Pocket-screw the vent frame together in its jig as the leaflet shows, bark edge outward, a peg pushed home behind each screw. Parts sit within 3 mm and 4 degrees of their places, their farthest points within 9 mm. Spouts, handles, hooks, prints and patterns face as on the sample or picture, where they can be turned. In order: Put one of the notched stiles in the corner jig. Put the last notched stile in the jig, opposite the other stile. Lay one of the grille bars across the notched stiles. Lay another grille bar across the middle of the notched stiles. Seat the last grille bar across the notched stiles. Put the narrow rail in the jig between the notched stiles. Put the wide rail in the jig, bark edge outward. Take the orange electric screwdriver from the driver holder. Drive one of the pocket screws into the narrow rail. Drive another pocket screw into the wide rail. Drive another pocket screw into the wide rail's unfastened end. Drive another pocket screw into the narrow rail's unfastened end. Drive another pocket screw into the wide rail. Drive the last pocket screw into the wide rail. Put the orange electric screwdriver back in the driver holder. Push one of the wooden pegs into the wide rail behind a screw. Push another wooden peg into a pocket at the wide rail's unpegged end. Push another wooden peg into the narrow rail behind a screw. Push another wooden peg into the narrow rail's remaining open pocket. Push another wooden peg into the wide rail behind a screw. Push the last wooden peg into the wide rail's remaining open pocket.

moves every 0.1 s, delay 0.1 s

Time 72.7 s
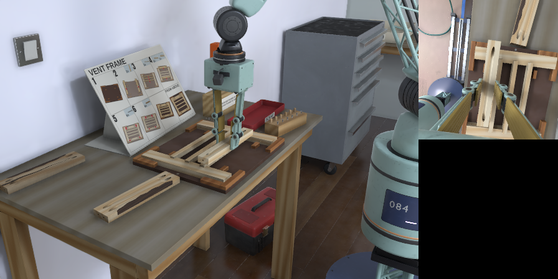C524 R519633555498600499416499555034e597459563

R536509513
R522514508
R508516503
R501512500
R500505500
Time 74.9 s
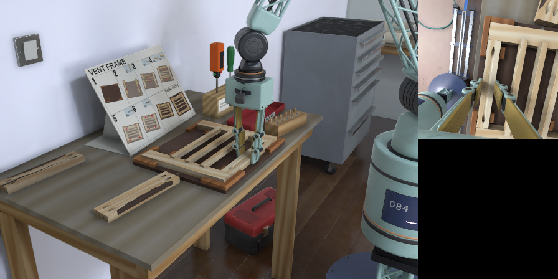C524 R529647558500600500416500554034e591462563

R500501500500500500510
R500499500500500500508
R500488500
R498476499500500500534
R489471494
R476475487500501500500
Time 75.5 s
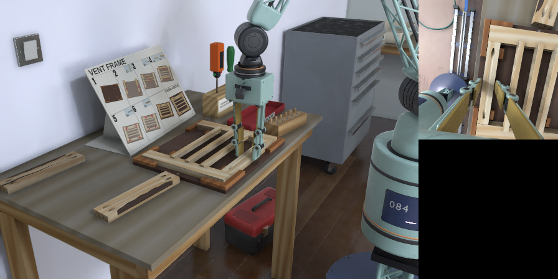C524 R529640558500600500416500554046e597459563

R464482480500503499500
R457487475500503499500
R454493472500503500500
R455495470500503501500
R456496469499503501500
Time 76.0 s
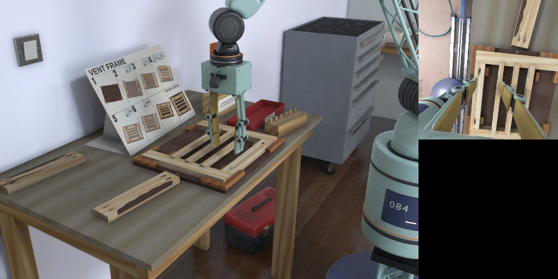C524 R508632546501600501419500558069e588464557

R456497467499503501500
R457498466499503502500
R458499466499503502500
R456501469
R453505472499501502500
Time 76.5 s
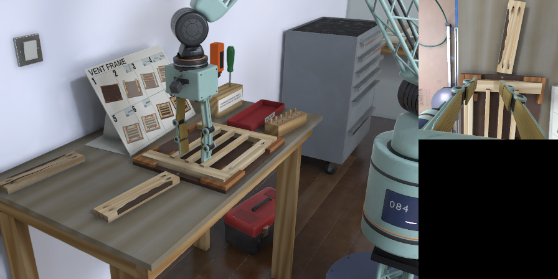C524 R485630528502600501422501563069e573475547

R453508474
R454509474
R455512473
R458516475
R467518480
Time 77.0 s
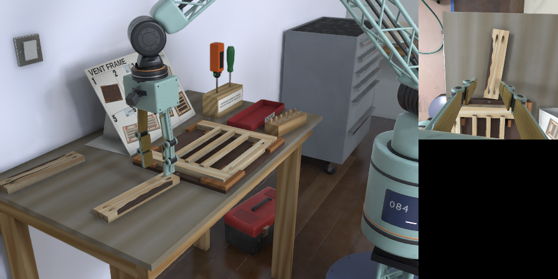C524 R461634514502600501422501563069e555492539

R477517486
R488512492
R496506497
R499501500
hold
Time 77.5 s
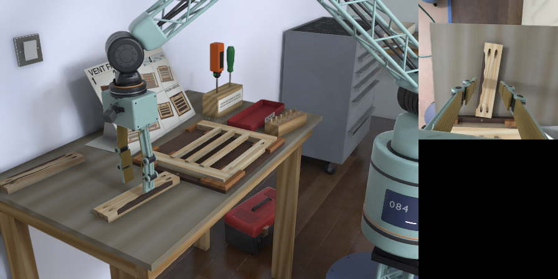C524 R452640509501600501422500563069e550497536

hold
hold
hold
R500509500
R500517500
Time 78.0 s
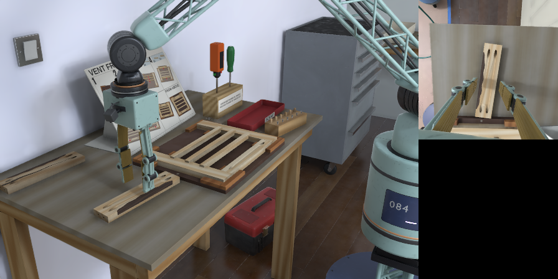C524 R452641509500600500422500563069e550497536

R500521500
R500516500
R500510500
hold
R500500500
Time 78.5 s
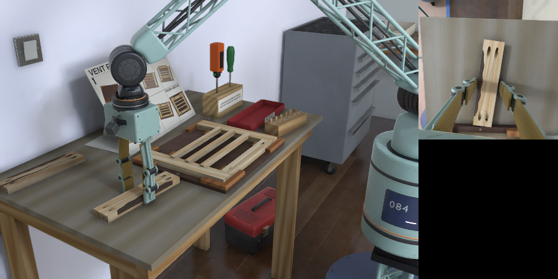C524 R452649509500600500422500563069e548500536

hold
R500501500500500500468
hold
R500500500
hold
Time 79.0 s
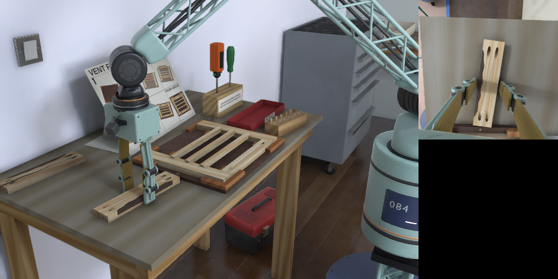C524 R452649509500600500422500563059e548500536

hold
hold
hold
hold
R500486500
R500474501500502500500
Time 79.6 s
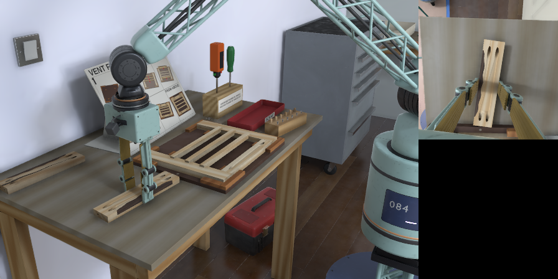C524 R452647509500600500422500563056e548500536

R501470503500508500500
R501478505500515499500
R502484507500518499500
R502488508500519500500
R502491508500519500500
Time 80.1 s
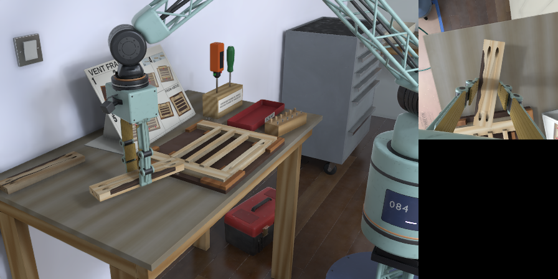C524 R453636512500600500442500581056e553494539

R502492508500518500500
R502493509501518499500
R502493509501519499500
R501494508500519500500
R501494508500518500500
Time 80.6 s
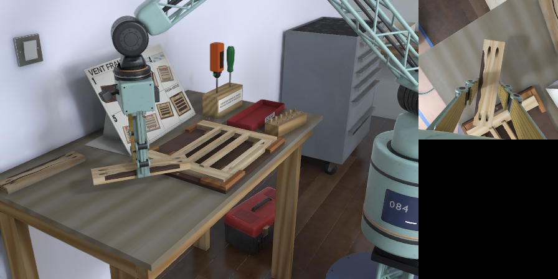C524 R454632517500600500478500597056e555492541

R502494509500518500500
R502494509500519500500
R502494510500519500500
R502495510501519500500
R503497511501519500500
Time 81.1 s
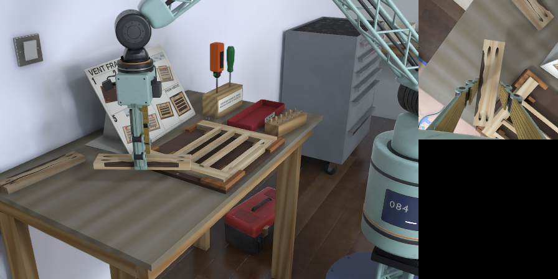C524 R455629521500600500510500599056e557489544

R503497512500518500500
R502497514500518500500
R502497514500519499500
R503498515500519499500
R503499518500519500500
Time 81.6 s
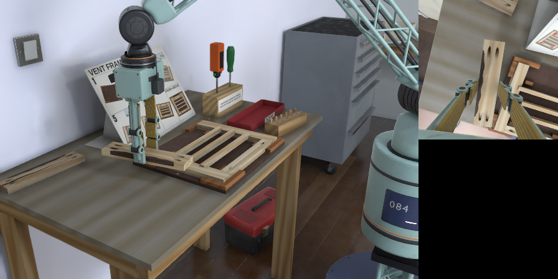C524 R456628529501600500545500589056e558487548

R504500523500519500500
R504501526500518500500
R504502527501518500500
R505501527501519500500
R505501527501519500500
